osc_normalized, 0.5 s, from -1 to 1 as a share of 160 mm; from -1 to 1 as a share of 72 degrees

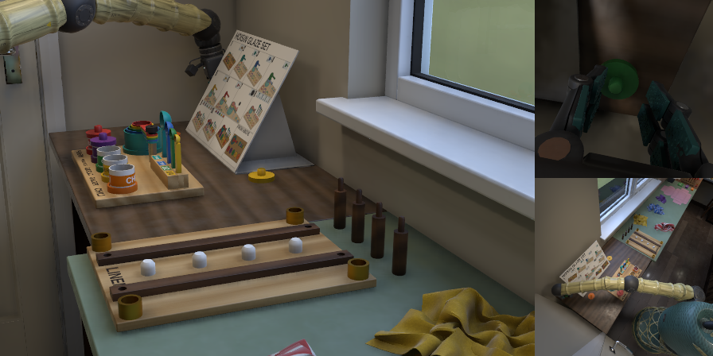R 1024 141 48, 20 -6 -98, 28 96 0, 49. Base. Camera 89 -1734 497, 47 83 -30, 87 -50 0

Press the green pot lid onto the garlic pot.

[0.017, -0.003, -0.083, -0.001, -0.005, 0.000, 0.84, 0.000, 0.000, 0.000]
